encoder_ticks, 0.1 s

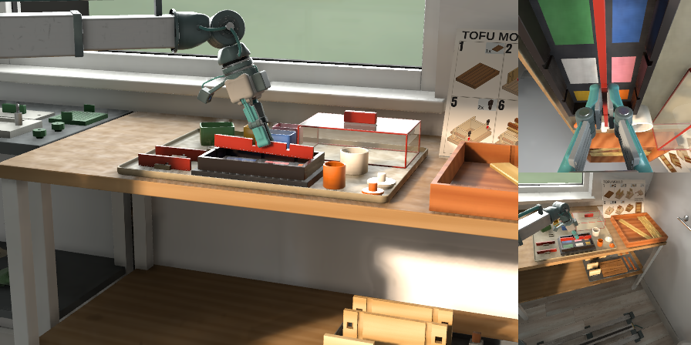R joints 52 90 134 157 -14 -73 39, 510 -676 76, 0 -37 -93, 100 1 0, 5. Torso joints 640. Base. Camera -1052 -1285 467, 90 36 -27, 37 -93 0
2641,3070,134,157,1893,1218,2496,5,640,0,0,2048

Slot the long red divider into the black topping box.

2640,3062,133,155,1884,1234,2502,0,640,0,0,2048
